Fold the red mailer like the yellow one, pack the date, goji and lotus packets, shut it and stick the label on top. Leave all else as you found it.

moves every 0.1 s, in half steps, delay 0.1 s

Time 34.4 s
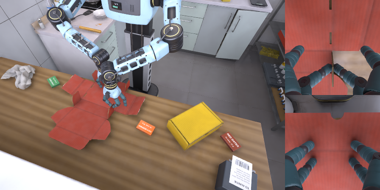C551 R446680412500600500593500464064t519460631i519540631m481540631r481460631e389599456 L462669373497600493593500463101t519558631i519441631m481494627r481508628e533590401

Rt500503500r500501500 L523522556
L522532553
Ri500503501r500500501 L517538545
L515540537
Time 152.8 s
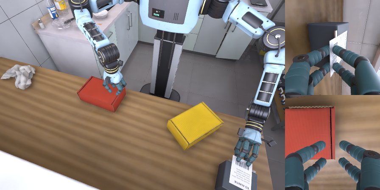C551 R465650380500600500592500461024t519480631i519520631m481520631r481480631e427579445 L604665298458542420480409463000t519506631i519493631m481493631r481507631e633586395

L500496504i500512494m500512494r500489494
L501492505i500511495r500489495
L502482508
L503472511
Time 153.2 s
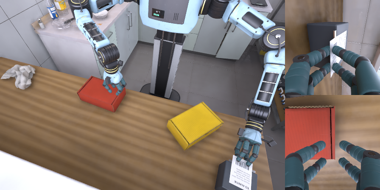C551 R465650380500600500592500461024t519480631i519520631m481520631r481480631e427579445 L604664298458542420480409463000t519506631i519493630m481494630r481506630e634586396

L505458515
L507442520
L501424514
L493410508
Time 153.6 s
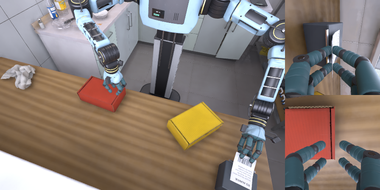C551 R465650380500600500592500461024t519480631i519520631m481520631r481480631e427579445 L605656300458542419480409463000t519506630i519494630m481495630r481506630e639581401

L475416511500500500500
L454436526
L435460543
L423474554499500502500
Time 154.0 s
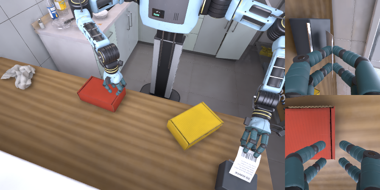C551 R465650380500600500592500461024t519480631i519520631m481520631r481480631e427579445 L600645303459542419481409462000t519506630i519494630m481495630r481506630e645578407

L402484570499498502500
L384492584
L370498600501496498500
L367502605
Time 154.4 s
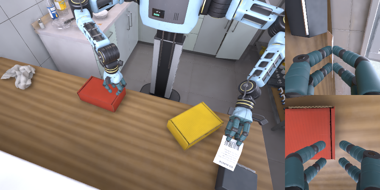C551 R465650380500600500592500461024t519480631i519520631m481520631r481480631e427579445 L583643315459541418482409463000t519506630i519494630m481495630r481506630e646577408

L365502605
L365502605501498498500
L363500604m500509496r500488494
L362500606500498500500
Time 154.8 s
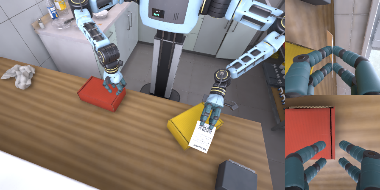C551 R465650380500600500592500461024t519480631i519520631m481520631r481480631e427579445 L561644331461542418482409462000t519506630i519494630m481495630r481506630e641578402

L363500604500498500500
L363500604500496500500
L363498604
L363498604
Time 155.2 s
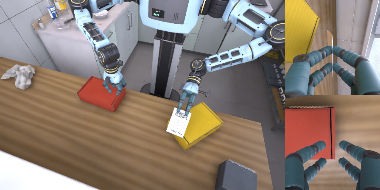C551 R465650380500600500592500461024t519480631i519520631m481520631r481480631e427579445 L539644348463542417482409462000t519506630i519494630m481494630r481506630e626583389

L362498606502498501500e347550441
L363498604e335552457
L363498604500496500500
L366498604
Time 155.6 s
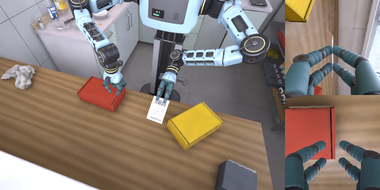C551 R465650380500600500592500461024t519480631i519520631m481520631r481480631e427579445 L517644364464542417483409461000t519506630i519494630m481494630r481506630e600591381

L383498593500498500500
L405498576
L442498549
L471498525
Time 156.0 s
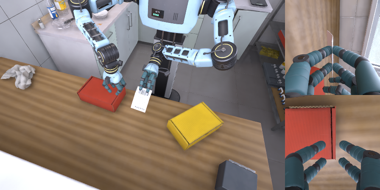C551 R465650380500600500592500461024t519480631i519520631m481520631r481480631e427579445 L500644377465543416483410461000t519506630i519494630m481494630r481506630e580599383

L492500509
hold
hold
hold
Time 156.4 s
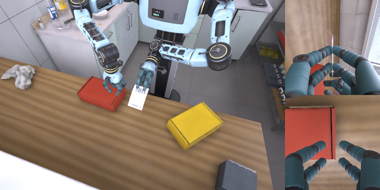C551 R465650380500600500592500461024t519480631i519520631m481520631r481480631e427579445 L499644378465543417483409461000t519506630i519494630m481494630r481506630e578599383

hold
L502498501
L504500500
hold
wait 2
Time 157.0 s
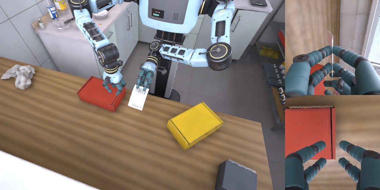C551 R465650380500600500592500461024t519480631i519520631m481520631r481480631e427579445 L499644378465543417483409461000t519506630i519494630m481494630r481506630e579599383

hold
L502498501500498500500 B500498500
B500490500
B501478500
B501465501
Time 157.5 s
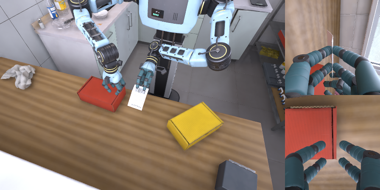C551 R463650381499600500592501461024t519480631i519520631m481520631r481480631e423579446 L497644379465543416484410461000t519506630i519494630m481494630r481506630e575599384

B501454501
B501446501
Lt500493498 B501441501
B501439501
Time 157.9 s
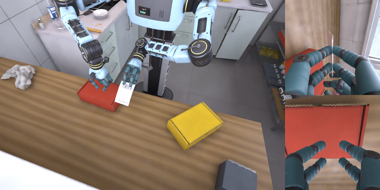C551 R441650389500600500592500462024t519480631i519520631m481520631r481480631e403579453 L475644387466543416484410461000t519506631i519494630m481494630r481506630e555599392

B502439501
B502441501
B501447501
B501455501
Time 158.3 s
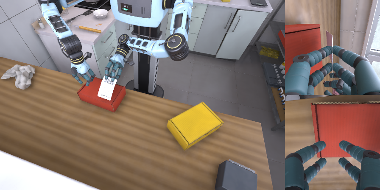C551 R418650397500600500592500462024t519480631i519520631m481520631r481480631e380579461 L452644395466543416484410461000t519505631i519494630m481494630r481506630e533599400

B501465501
B501477500
B500490500
hold
